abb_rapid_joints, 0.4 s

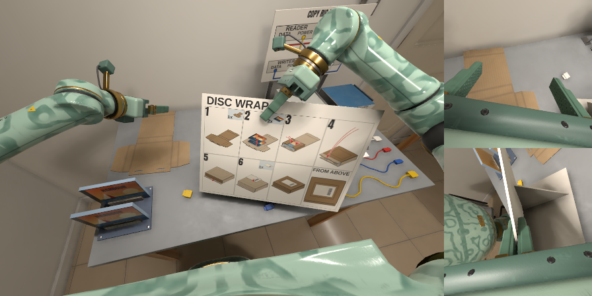R joints 70 50 -50 102 -100 110 -48, 431 -165 265, -24 64 -73, 82 -26 -50, 3. L joints 73 49 -72 111 60 -62 -120, 593 157 203, 70 -34 -63, -43 -90 1, 110. Torso joints 340. Base. Head -9 53. Camera 139 -11 548, 59 -9 -80, -15 -99 0
T_ROB_R: MoveAbsJ [70.3,50.0,-50.5,102.2,-99.8,110.1,-47.5], vmax, fine, tool0;
T_ROB_R: g_MoveTo 2.9;
T_ROB_L: MoveAbsJ [73.1,49.0,-72.3,110.5,60.4,-62.0,-120.5], vmax, fine, tool0;
T_ROB_L: g_MoveTo 110.0;
Set_torso [340.3];
Set_base [0.0,0.0,0.0];
Set_head [-8.6,53.4];

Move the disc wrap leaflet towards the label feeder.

T_ROB_R: MoveAbsJ [60.7,61.6,-41.3,113.9,-96.4,99.7,-31.5], vmax, fine, tool0;
T_ROB_R: g_MoveTo 0.1;
T_ROB_L: MoveAbsJ [73.1,49.0,-72.3,110.6,60.4,-62.1,-120.4], vmax, fine, tool0;
Set_base [0.1,0.1,0.0];
